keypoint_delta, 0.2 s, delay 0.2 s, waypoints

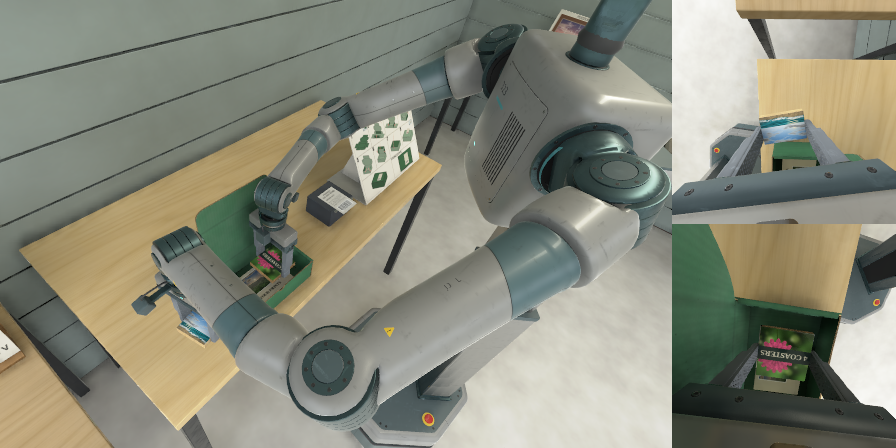R -59 835 610, 1 100 0, 78 -1 -63, 90. L -188 759 369, 0 100 0, -88 0 48, 74. Base. Camera 910, 11 73 68, 99 -14 0

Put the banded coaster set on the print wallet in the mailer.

R500543502506500491489501506 L500500500509500494490500505 B500499500
